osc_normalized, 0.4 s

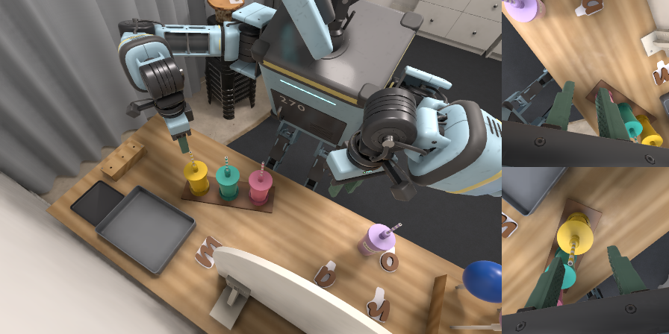R 442 -229 255, 0 0 -100, -50 -86 0, 53. L 389 197 342, 0 1 -100, 74 -67 -1, 28. Base. Camera 720 159 814, -47 -27 -84, -55 84 4

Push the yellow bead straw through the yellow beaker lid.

[0.004, -0.508, 0.034, -0.003, -0.016, 0.001, -0.45, 0.000, 0.000, 0.000, 0.000, 0.000, 0.000, 0.50, 0.000, 0.000, 0.000]
